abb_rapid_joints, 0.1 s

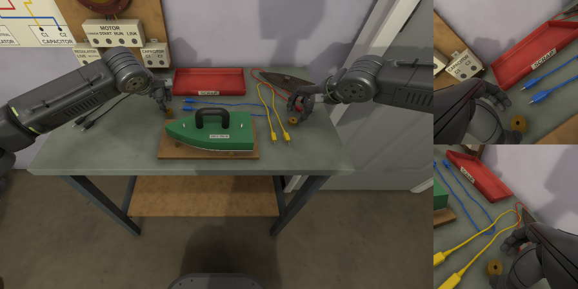R joints 111 58 -124 105 79 -38 42, 559 -230 42, -4 12 -99, 97 26 0, 38, tips 13 15 104, 20 64 105, 5 65 105, -8 34 56, -18 32 50. L joints 73 43 -72 99 52 -70 59, 601 153 44, 0 -12 -99, -100 0 0, 38, tips 12 -14 105, 20 -64 105, 5 -65 105, -8 -34 56, -18 -33 50. Torso joints 590. Base. Head 0 52. Camera 129 -1 453, 61 0 -79, 0 -100 0
T_ROB_R: MoveAbsJ [111.3,57.6,-123.6,105.1,78.6,-38.0,41.6], vmax, fine, tool0;
T_ROB_R: g_MoveTo 37.5;
T_ROB_R: Set_thumb [12.7,14.6,104.1];
T_ROB_R: Set_index [19.5,64.4,105.5];
T_ROB_R: Set_middle [5.3,65.0,104.8];
T_ROB_R: Set_ring [-8.1,33.7,55.8];
T_ROB_R: Set_little [-17.9,32.4,50.4];
T_ROB_L: MoveAbsJ [73.0,43.5,-72.5,99.1,51.8,-70.3,58.5], vmax, fine, tool0;
T_ROB_L: g_MoveTo 38.1;
T_ROB_L: Set_thumb [12.4,-14.0,104.6];
T_ROB_L: Set_index [19.9,-64.5,105.3];
T_ROB_L: Set_middle [5.2,-65.0,105.4];
T_ROB_L: Set_ring [-8.4,-33.8,55.7];
T_ROB_L: Set_little [-17.9,-32.9,50.1];
Set_torso [589.7];
Set_base [0.0,0.0,0.0];
Set_head [0.0,52.1];

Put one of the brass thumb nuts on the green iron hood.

T_ROB_R: MoveAbsJ [110.9,57.6,-123.7,105.1,78.1,-37.6,41.9], vmax, fine, tool0;
T_ROB_R: g_MoveTo 37.7;
T_ROB_R: Set_thumb [12.8,14.3,104.2];
T_ROB_R: Set_middle [5.3,65.2,104.8];
T_ROB_R: Set_little [-17.8,32.9,49.9];
T_ROB_L: MoveAbsJ [72.7,43.4,-72.6,99.2,51.5,-70.1,58.8], vmax, fine, tool0;
T_ROB_L: g_MoveTo 38.4;
T_ROB_L: Set_thumb [12.3,-13.7,104.6];
T_ROB_L: Set_index [19.9,-64.6,105.3];
T_ROB_L: Set_middle [5.2,-65.2,105.5];
T_ROB_L: Set_ring [-7.7,-33.8,55.8];
T_ROB_L: Set_little [-17.2,-32.9,50.1];
Set_head [-0.2,51.9];
